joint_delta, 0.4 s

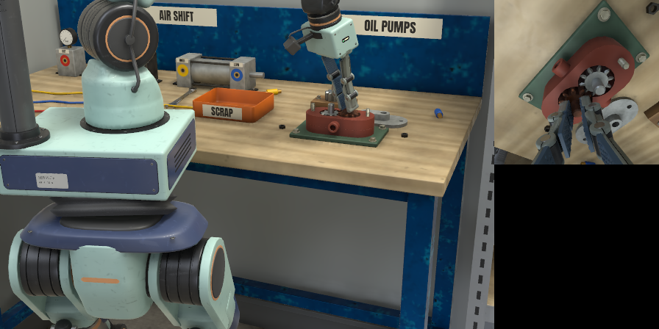R joints 54 23 8 121 -10 17 10, 372 -369 80, 23 -25 -94, 74 67 1, 13. Torso joints 358. Camera -1048 -367 487, 92 14 -36, 14 -99 -2

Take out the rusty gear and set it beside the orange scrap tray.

R520452524483524564475488
